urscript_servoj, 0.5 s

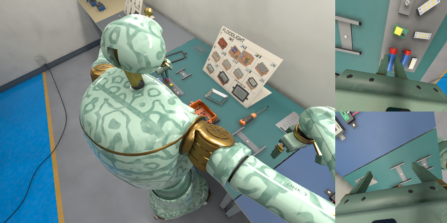R joints 59 98 -62 129 118 -96 3, 310 -425 189, 0 1 -100, -85 53 0, 110. L joints 76 61 -95 95 100 -80 -47, 456 363 39, 1 0 -100, -95 30 -1, 17. Torso joints 344. Base. Camera -97 -331 855, 34 49 -81, 65 -74 -18
servoj([1.0344, 1.7161, -1.0740, 2.2565, 2.0548, -1.6694, 0.0557]) # right
rq_move(0) # right
servoj([1.3345, 1.0669, -1.6663, 1.6643, 1.7449, -1.3970, -0.8275]) # left
rq_move(215) # left
set_torso([0.344])
set_base([0.000, 0.000, 0.0000])

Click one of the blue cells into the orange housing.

servoj([1.4571, 1.0604, -1.6593, 1.9126, 1.8345, -1.5925, -0.5208]) # left
rq_move(255) # left
